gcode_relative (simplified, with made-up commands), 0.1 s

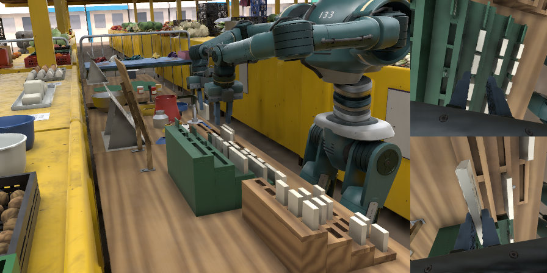R 382 -348 186, 0 17 -99, -100 0 0, 11. L 415 -45 206, 0 -18 -98, -100 0 0, 26. Base. Camera 822 1101 516, -28 -92 -29, -95 30 -5

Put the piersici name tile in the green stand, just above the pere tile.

T1 G91 G1 X4.6 Y22.6 Z2.4 A0.0 B0.0 C0.0 S0.0
T2 G91 G1 X-3.0 Y24.1 Z-2.2
